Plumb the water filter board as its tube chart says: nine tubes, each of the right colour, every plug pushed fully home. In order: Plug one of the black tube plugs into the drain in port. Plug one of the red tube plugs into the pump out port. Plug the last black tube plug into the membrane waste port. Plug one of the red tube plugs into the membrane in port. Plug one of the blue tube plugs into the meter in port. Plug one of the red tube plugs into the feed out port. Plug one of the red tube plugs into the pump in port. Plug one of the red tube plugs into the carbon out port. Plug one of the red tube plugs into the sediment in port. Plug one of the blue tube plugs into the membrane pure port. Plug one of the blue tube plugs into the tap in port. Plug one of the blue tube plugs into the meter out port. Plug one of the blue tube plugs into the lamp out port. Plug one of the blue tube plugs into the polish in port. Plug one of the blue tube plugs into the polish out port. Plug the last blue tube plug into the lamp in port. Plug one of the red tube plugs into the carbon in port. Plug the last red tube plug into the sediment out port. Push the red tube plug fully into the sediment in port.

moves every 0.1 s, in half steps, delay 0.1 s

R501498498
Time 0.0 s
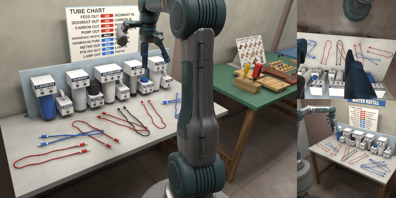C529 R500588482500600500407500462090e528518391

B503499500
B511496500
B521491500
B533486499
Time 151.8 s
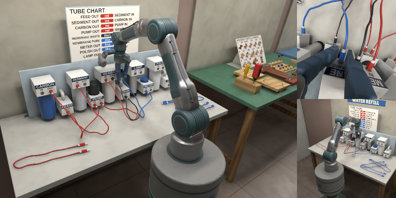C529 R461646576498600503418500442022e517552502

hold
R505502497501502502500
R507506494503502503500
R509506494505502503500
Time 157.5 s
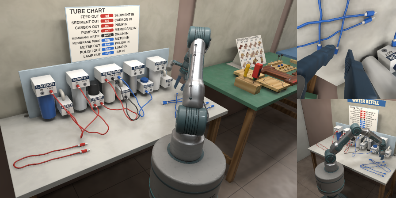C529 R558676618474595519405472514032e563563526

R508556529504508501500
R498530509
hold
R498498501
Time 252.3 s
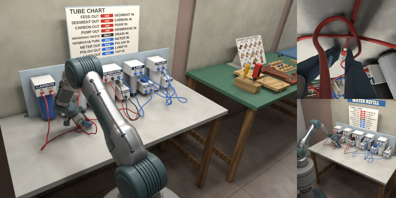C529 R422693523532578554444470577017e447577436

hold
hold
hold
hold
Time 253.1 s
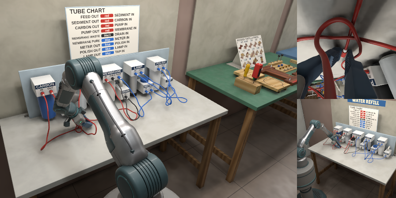C529 R422694523532578553444470578013e446578437

hold
hold
R500506500500500500496
hold
hold
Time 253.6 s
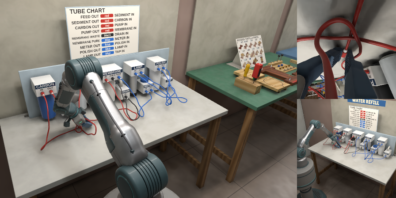C529 R422694523532578553445470578013e446578437

R501492498
R502478493500496500500
R506454484499486498500
R510436475497472497500
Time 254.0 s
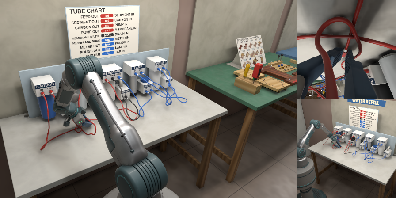C529 R422693523532578554444470577011e447576436

R514426476495458495500
R518424481492448492500
R518424491491442490500
R518424499491438490500
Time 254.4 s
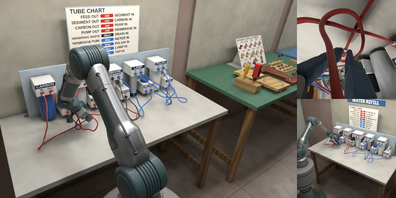C529 R424680518520579558424474560011e455563428

R519424507493436489500
R516426512495436489500
R512434513497442488500
R508446514497448490500
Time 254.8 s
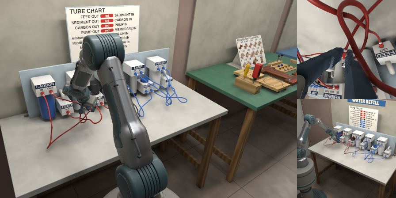C529 R427667519502580559405483527011e468552421

R504452515500450492494
R501452518502452493494
R497454521502454493494
R494454524504454493500
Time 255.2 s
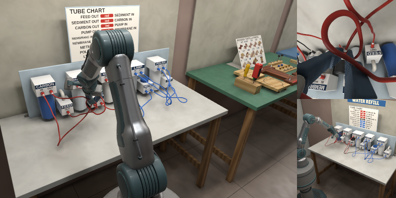C529 R427656523486582556401491488011e475548419

R484454533505450495500
R475454544505448495500
R466464552505454497500
R463476555503466497500
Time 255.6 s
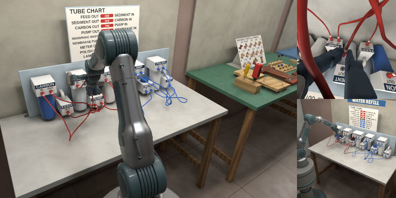C529 R424648531473582551410498456010e478549422

R469490546502480499500
R478498533
R490502515
hold
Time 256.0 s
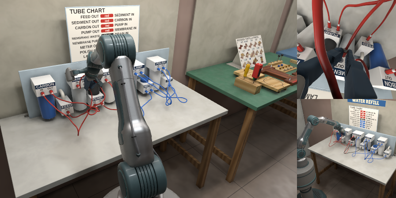C529 R418645540466582547419500442010e476555430

hold
hold
hold
R496496507498494499500
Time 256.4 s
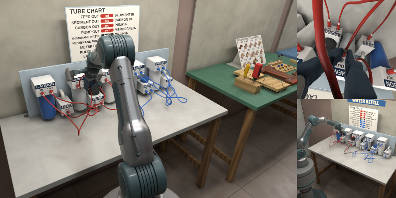C529 R418646541466581547419500442010e476555430

R492496515498490499500
R489498520498492499500
R490498515
R491496513
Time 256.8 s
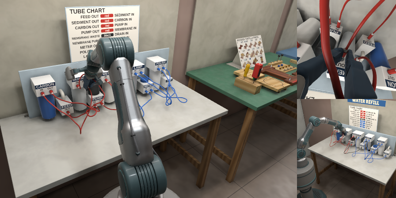C529 R416646544465582544421500438010e475558433

R492496510
R491498513
R490496515
R491496513
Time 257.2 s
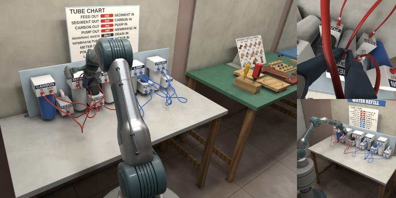C529 R414646546465583544422500438010e474560436

hold
hold
hold
hold
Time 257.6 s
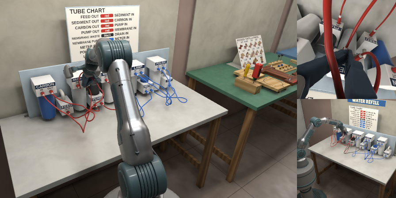C529 R413645547465583544421500438000e473561437

hold
R502500499
R503498497
hold
hold
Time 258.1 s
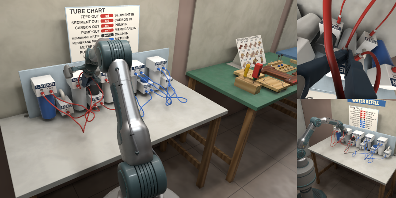C529 R413645547465582544421500438000e473561436

R501496498
R501498498498500499500
R501502496490502494500
R504508493482504486500
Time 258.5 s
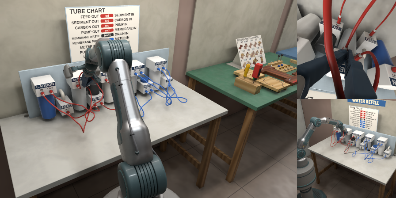C529 R413645547465583543421500438000e473561436

R506514490469506477500
R508516490464508472500
R508516490467508476500
R506512490477504483500
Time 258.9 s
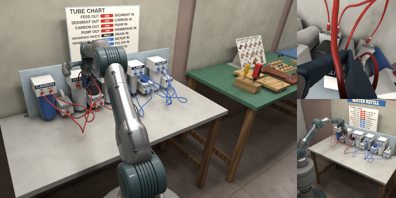C529 R415647546481595527419500442000e469569443

R505510495488502493500
R503506497495500495500
R501504498492500494500
R501502498488500493500
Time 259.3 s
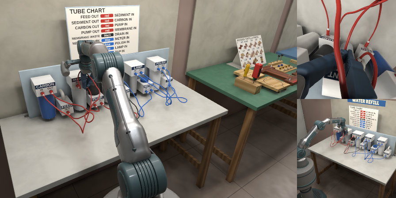C529 R415648545487597520418500443000e465575447

hold
R501502498
hold
hold
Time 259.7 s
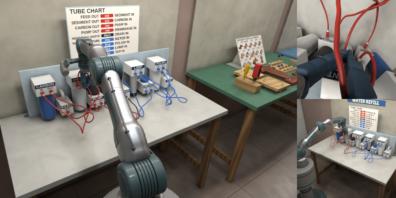C529 R415648545490598515418500443000e464580450

hold
R501490498
R501482498500500500523
R501482498
hold
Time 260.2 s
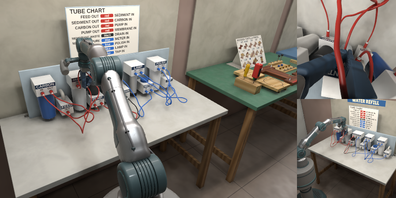C529 R415646545490598515418500443000e464580450

hold
R501496498
hold
hold
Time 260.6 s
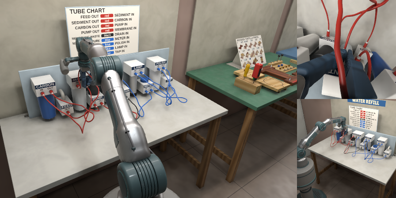C529 R415646545490598515418500443010e464580450

hold
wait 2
R501500498501500502500
R501504498503500503500
R502510499508500506500
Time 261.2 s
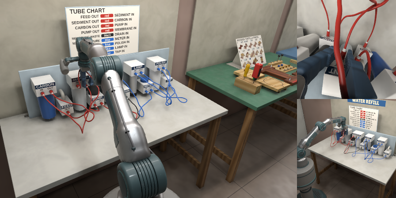C529 R415645545490598515418500443023e464579450

R502512499512500507500
R502510499510500508500
R501506498507500504500
hold
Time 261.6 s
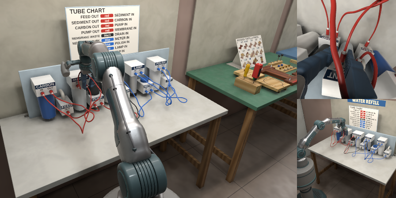C529 R415648545485597521418500443023e466574446

hold
hold
R501498498500500500477
hold
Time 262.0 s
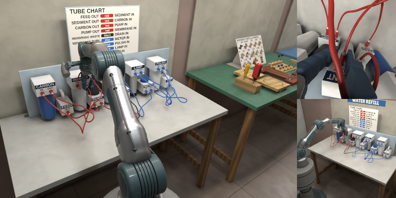C529 R415649545484596523418500443023e466573446

hold
hold
hold
hold
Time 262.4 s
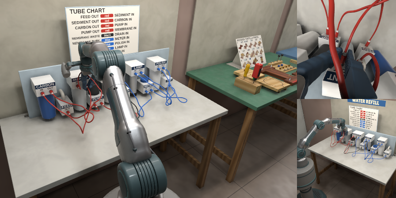C529 R415649545484596523418500443013e467573446

R499496496495500497500
R501494496485500492500
R501494496484500488500
hold
hold
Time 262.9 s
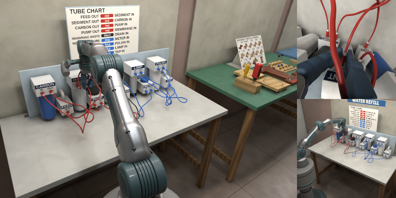C529 R415648545489598516418500443012e464579449

R499498496498498501500
hold
hold
R497498503
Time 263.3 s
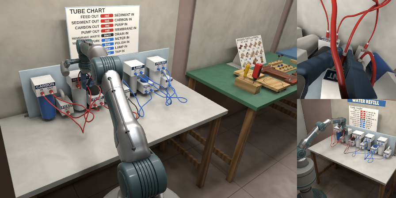C529 R415648545490598515418500443012e464580450

R496496507
R492496510
R490498515
R488498518
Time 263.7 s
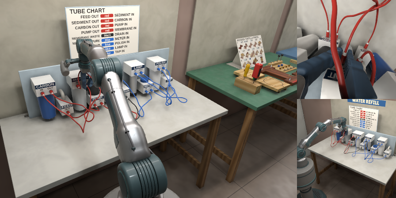C529 R415648545491599514418500443012e463583452

R488498518
hold
R490498515
hold
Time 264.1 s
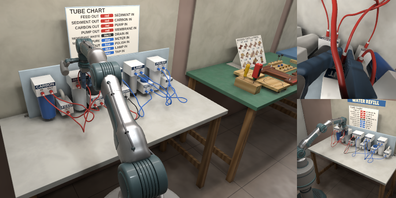C529 R414648546491599513418500443012e462587454

hold
R492498510
R495498505
R499496502
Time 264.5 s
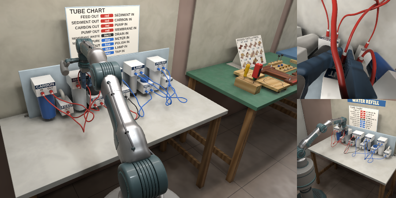C529 R414648547491599513418500443012e462587454

R500496500502500501510
R500496500502500501509
hold
hold
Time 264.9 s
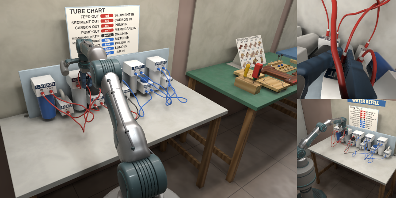C529 R414648547490599514418500443012e463584452

R501494498
R504482493498500499500
R507468486498500499540
R514456474495500497540
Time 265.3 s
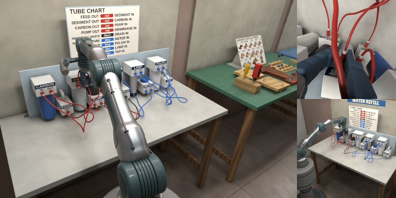C529 R414647547491599514418500443022e463584452

R522450459493500496540
R531458446492500494540
R537470436490500494540
R537478430490500494500
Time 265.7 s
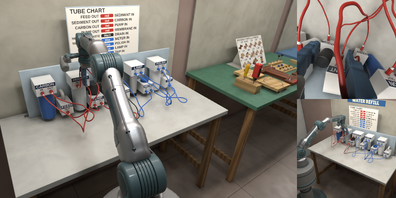C529 R419640538494599510418501443072e465576448

R536482434491502496500
R529484447493500498500
R523484461
R512484476
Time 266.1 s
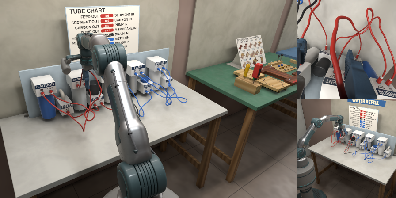C529 R425639527498600504418501443090e469565439

R507482488501500502500
hold
hold
hold
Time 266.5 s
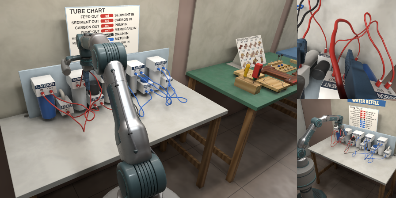C529 R426639525500600503418501443090e469564438

hold
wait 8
R496496493502496508500
R490508486498492509500
R486512473492484508500
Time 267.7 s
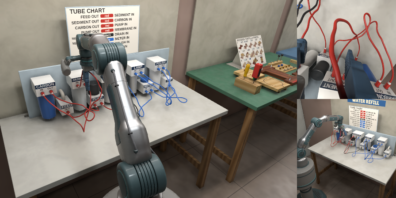C529 R426639525500600502418501443090e469564438

R486510462488478509500
R487510450484474509500
R487512445481472505500
R487512443480472503500
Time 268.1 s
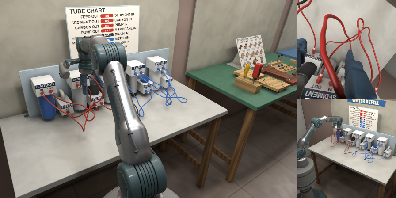C529 R423643518496600493426492433090e469564438

R489514445480472503500
R492514448480472501500
R494518456481474499500
R495516466484478500500
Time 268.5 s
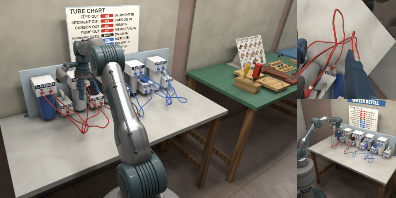C529 R421647506499597476443480420090e467566439

R499510473487484499500
R500504485492490500500
R500500494
hold
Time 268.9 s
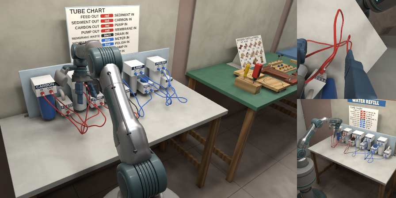C529 R420649502502595469451474417090e464568440

hold
hold
hold
hold
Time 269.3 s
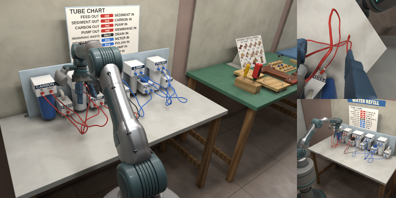C529 R420649502502595469451474417090e464569441

hold
hold
hold
hold
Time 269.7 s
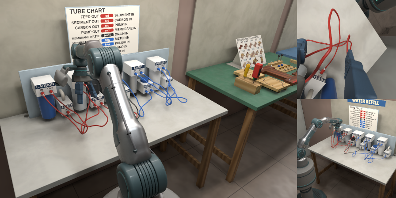C529 R420649502502595469451474417090e464569441

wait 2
R503476497502500499500
R503450495504504499500
R508418490514522498500
R515402486526540497500
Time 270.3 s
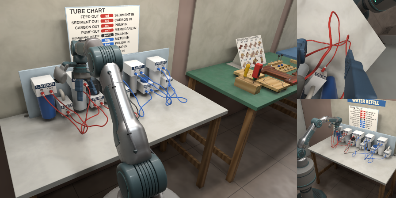C529 R420643502502596471449476417090e465567439

R527394478534550497500
R534404472536552495500
R533426475529542492500
R523446479519528493500
